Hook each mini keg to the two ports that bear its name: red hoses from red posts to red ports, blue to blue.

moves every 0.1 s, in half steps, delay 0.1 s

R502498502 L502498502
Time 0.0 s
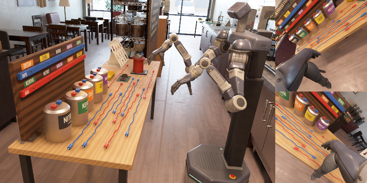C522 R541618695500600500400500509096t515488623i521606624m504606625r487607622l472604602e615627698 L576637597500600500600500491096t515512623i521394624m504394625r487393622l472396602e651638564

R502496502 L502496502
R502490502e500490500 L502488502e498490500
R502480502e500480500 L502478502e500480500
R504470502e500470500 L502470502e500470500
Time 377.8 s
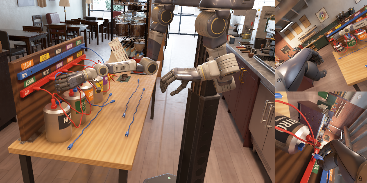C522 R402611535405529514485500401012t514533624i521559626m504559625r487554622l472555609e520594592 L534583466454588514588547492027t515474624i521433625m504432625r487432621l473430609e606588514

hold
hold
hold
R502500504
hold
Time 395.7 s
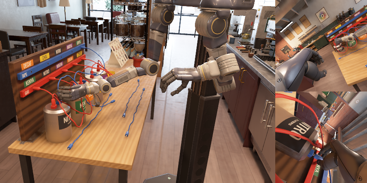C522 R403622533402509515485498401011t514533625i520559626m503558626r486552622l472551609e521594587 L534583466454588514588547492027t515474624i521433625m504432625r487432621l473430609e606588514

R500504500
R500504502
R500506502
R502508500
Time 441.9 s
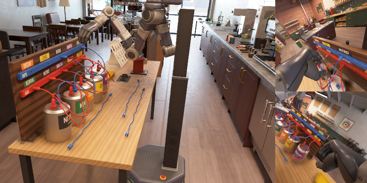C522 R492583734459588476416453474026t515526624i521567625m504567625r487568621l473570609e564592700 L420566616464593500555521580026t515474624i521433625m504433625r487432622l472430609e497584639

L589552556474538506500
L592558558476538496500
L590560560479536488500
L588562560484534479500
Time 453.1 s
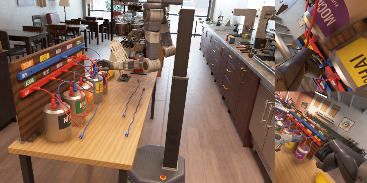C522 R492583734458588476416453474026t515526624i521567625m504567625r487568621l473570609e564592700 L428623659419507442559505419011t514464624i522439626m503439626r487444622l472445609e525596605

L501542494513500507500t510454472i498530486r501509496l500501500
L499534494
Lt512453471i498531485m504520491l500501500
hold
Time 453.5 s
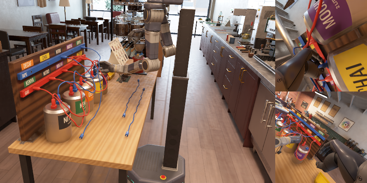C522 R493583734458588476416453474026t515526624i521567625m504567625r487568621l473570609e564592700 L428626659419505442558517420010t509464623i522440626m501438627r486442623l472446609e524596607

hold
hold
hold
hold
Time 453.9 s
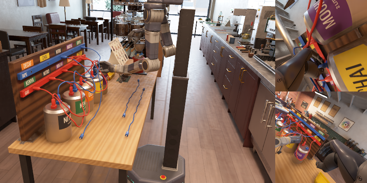C522 R493583734458588476416453474026t515526624i521567625m504567625r487568621l473570609e564592700 L428626659419505442558517420010t509464623i521440626m507437628r486442623l472447609e524596607

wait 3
L501520494499500494500
L502512496500500496500
L502504498500500498500
L502498500500500500500t512454472i498529485m498519491
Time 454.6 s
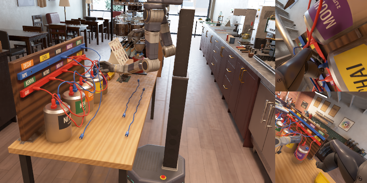C522 R492583734458588476416453474026t515526624i521567625m504567625r487568621l473570609e564592700 L428626659418506442558517420010t510464623i522441626m507438628r486443623l472447609e524596607

L502498500t509463482i498522491m498515493r501505497l499497501
Lt505489496i499505497m498504496r501496498l499491501
Lt504507500i500494499m498496498r501491499l500488500
Lt505509501i499492499m498495498r501490499l501486499
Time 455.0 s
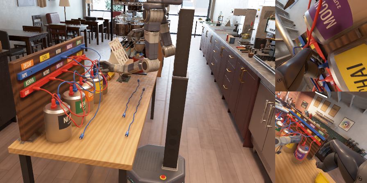C522 R492583734458588476416453474026t515526624i521567625m504567625r487568621l473570609e564592700 L428625659419506442558517420013t511466624i521439626m506437627r487440622l472441610e524596606

Lt505510501i500492500m499496499l500489499
Lt502506500i500496500r500497500l501491499
Lt500501500l501494499
L506498501t499499500i500501500m500501500
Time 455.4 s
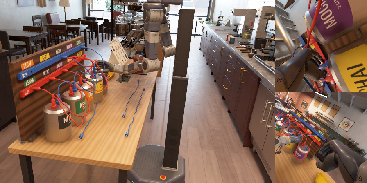C522 R492583734458588476416453474026t515526624i521567625m504567625r487568621l473570609e564592700 L428625659418506442558517420028t516475624i521432625m504432625r488432621l473429609e524596606

L525490514502500498500m500501500l500498500
L545478528504502496500l499500501
L551460535509504487500l499501501
L551442533512504479500
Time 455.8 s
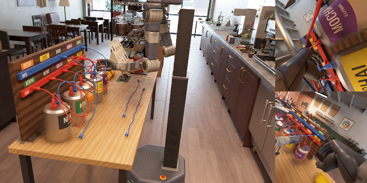C522 R492583734459588476416453474026t515526624i521567625m504567625r487568621l473570609e564592700 L433623663418508443557517420027t515474624i521432625m504433625r488432621l474427608e524596605

L542434524515506470500l498501500
L534434515517506466500
L528436503517506464500l496503501
L528440493517506464500l495503501
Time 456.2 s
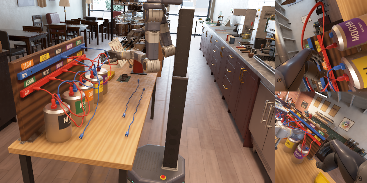C522 R492583734459588476416453474026t515526624i521567625m504567625r487568621l473570609e564592700 L443609669421535450557513419027t515474624i521433625m504433625r488432621l475428609e525596600

L524454478517506462500
L519466466519506462500l499501500
L516474458519504464500
L516482452519502464500l501500499
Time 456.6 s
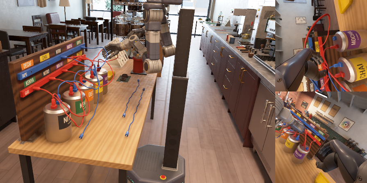C522 R492583734458588476416453474026t515526624i521567625m504567625r487568621l473570609e564592700 L448602665432560459556507418027t515474624i521433625m504433625r488432621l471430610e527595597

L514484453519502466500e510496481
L514486451519504466500e511496485
L514486451521504468500
L514486451522500472500
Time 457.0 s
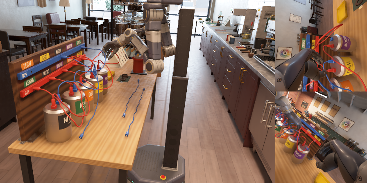C522 R492583734458588476416453474026t515526624i521567625m504567625r487568621l473570609e564592700 L452598654452583472555504417027t515474624i521433625m504433625r488432621l472430609e529594593

L516484450522500474500l500501500
L516484450524500476500
L515486448524498478500
L515486446524496482500
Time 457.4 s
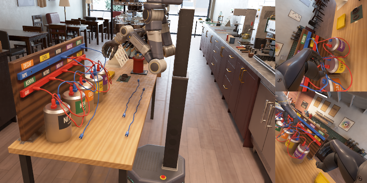C522 R492583734458588476416453474026t515526624i521567625m504567625r487568621l473570609e564592700 L455596645467593486556507417027t515474624i521433625m504433625r488432622l472430609e534594592

L517484446527496486500
L519484446527496487500
L519482442527494491500
L519482440528494495500
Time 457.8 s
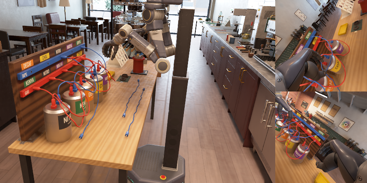C522 R492583734458588476416453474026t515526624i521567625m504567625r487568621l473570609e564592700 L459592632480598507560518422027t515474624i521433625m504433625r488432622l472431609e541592591

L522482438526492498500
L524480434526490502500
L525478425527488506500
L529476419525486508500
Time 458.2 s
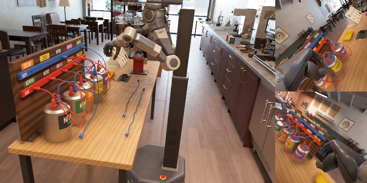C522 R492583734458588476416453474026t515526624i521567625m504567625r487568621l473570609e564592700 L463588619479595523565531431027t515474624i521433625m504433625r488432622l472431609e553588592

L529478421521486508500
L526480431517486509500
L516488460511492505500
hold
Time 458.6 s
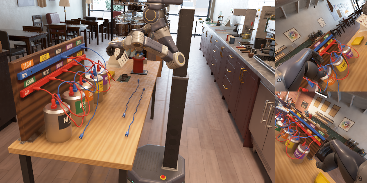C522 R492583734458588476416453474026t515526624i521567625m504567625r487568621l473570609e564592700 L469583601469588536569547446027t515474624i521433625m504433625r488432622l472431609e560585597

hold
L498500502
hold
B500501501
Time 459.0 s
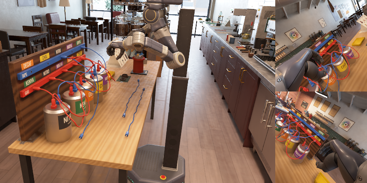C522 R492583734458588476416453474026t515526624i521567625m504567625r487568621l473570609e564592700 L469582601469588536569547446027t515474624i521433625m504433625r488432622l472431609e560585597

L502500500 B501507506
B502519517
B502533529
B502543538
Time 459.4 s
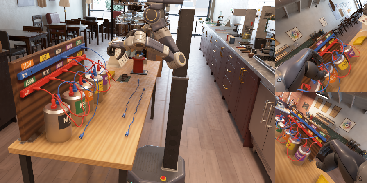C522 R488584729459587474417453471026t515526624i521567625m504567625r487568621l473570609e562592697 L470582595467588535571547448027t515474624i521433625m504433625r488432622l472431609e561585594

B503550544
B503554547
B502554547
B502549543
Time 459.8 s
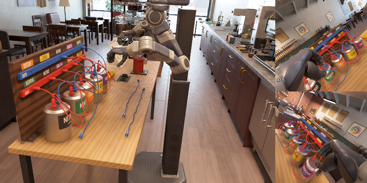C522 R473583694463588470421453459026t515526624i521567625m504567625r487568621l473570609e553592677 L474583559463588531578547459027t515474624i521433625m504433625r488432622l472431609e564585574

B502540536
B502529527
B501517516
B501508507
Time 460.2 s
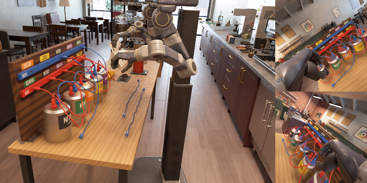C522 R467583670466588467426453452026t515526624i521567625m504567625r487568621l473570609e545592659 L480583536460588527581547466027t515474624i521433625m504433625r488432622l472431609e570585558

B504510510
B509522522
B513536535
B516546544
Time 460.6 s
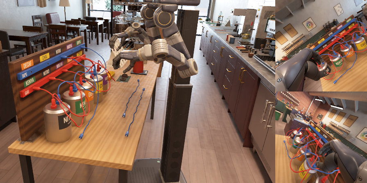C522 R464584665468587464428452450026t515526624i521567625m504567625r487568621l473570609e542592652 L483582531459588524583547469027t515474624i521433625m504433625r488432622l472431609e570585553

B518552549
B518553550
B517549547
B514542541
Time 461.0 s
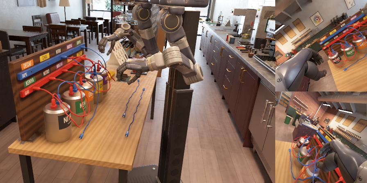C522 R451583624474588461436454439026t515526624i521567625m504567625r487568621l473570609e532592628 L490583495456588519586547482027t515474624i521433625m504433625r488432622l472431609e573585534

B511531531
B506518519
B502506507
hold
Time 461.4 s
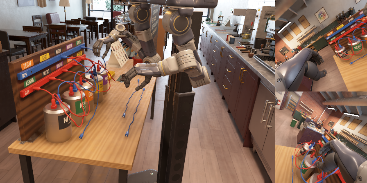C522 R447583600477588458443453433026t515526624i521567625m504567625r487568621l473570609e526592611 L499583475454588515588547491027t515474624i521433625m504433625r488432622l472431609e578585523

hold
hold
hold
hold
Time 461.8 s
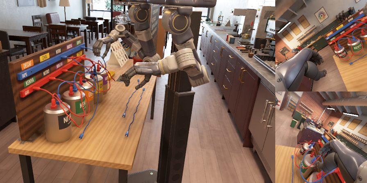C522 R447583603478588458443453433026t515526624i521567625m504567625r487568621l473570609e526592612 L498582478454588514588547491027t515474624i521433625m504433625r488432622l472431609e578585522

hold
hold
hold
R501526472504508478500t500501500i500498500m500498500r500499500l500499500
